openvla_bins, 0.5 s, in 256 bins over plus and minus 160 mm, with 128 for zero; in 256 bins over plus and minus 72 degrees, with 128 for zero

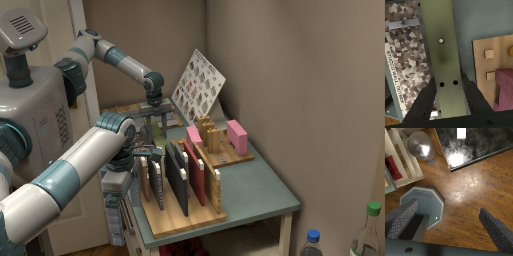R -157 226 1140, 3 86 51, -19 50 -84, 128. L -149 37 2021, 3 86 51, 95 -19 25, 50. Base. Camera 1146, -4 -86 -51

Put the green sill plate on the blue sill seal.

128 128 128 128 128 128 255 128 136 133 128 128 128 79 128 128 128
